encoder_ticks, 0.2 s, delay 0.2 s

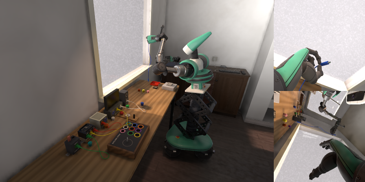R joints 14 56 7 112 140 -51 -135, 518 -216 295, 85 51 -14, -44 82 35, 96, tips 15 -12 123, 21 106 124, 4 106 125, -13 107 122, -28 104 102. L joints 110 61 -43 116 67 -81 111, 498 181 590, 61 -70 -37, -78 -62 -11, 0, tips 18 -39 106, 23 -52 108, 7 -45 64, -10 -43 57, -22 -41 52. Torso joints 211. Base. Camera -390 1578 746, 55 -73 -41, -80 -60 0
2205,2686,2128,3327,3644,1471,515,96,15,-12,123,21,106,124,4,106,125,-13,107,122,-28,104,102,3294,2738,1556,3371,2812,1127,3316,0,18,-39,106,23,-52,108,7,-45,64,-10,-43,57,-22,-41,52,211,0,0,2048

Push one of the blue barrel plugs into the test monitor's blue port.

2204,2685,2128,3327,3644,1472,514,96,15,-12,123,21,106,124,4,106,125,-13,107,122,-28,104,102,3296,2753,1562,3381,2823,1124,3324,0,18,-43,104,20,-48,106,7,-44,65,-10,-43,58,-22,-42,51,212,0,0,2048
